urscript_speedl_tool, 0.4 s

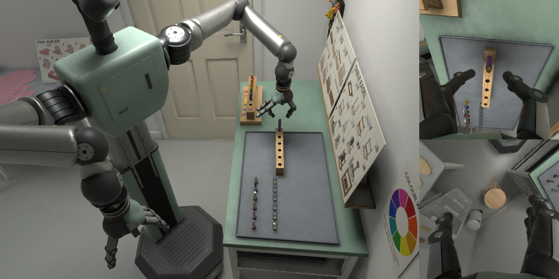R -266 690 362, 0 100 0, 72 0 70, 126, tips 0 -75 145, 23 74 147, 0 74 147, -23 74 147. L 210 954 1080, -3 100 1, 99 3 -15, 48, tips 0 34 145, 23 -100 131, 0 -32 146, -23 -102 130. Base. Camera 1114, -9 70 71, 99 12 0

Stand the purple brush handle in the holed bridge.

speedl(in_tool([-0.001, 0.000, 0.000, 0.00, 0.00, 0.00]), a=5) # right
rq_move(0) # right
set_thumb([0.000, 0.000, 0.000]) # right
set_index([0.000, 0.000, 0.000]) # right
set_middle([0.000, 0.000, 0.000]) # right
set_ring([0.000, 0.000, 0.000]) # right
speedl(in_tool([-0.003, 0.000, 0.027, 0.00, 0.00, 0.00]), a=5) # left
rq_move(176) # left
set_thumb([0.000, -0.012, 0.000]) # left
set_index([0.000, 0.003, 0.003]) # left
set_middle([0.000, 0.010, 0.000]) # left
set_ring([0.000, 0.000, 0.000]) # left
set_base([0.000, 0.000, 0.000])
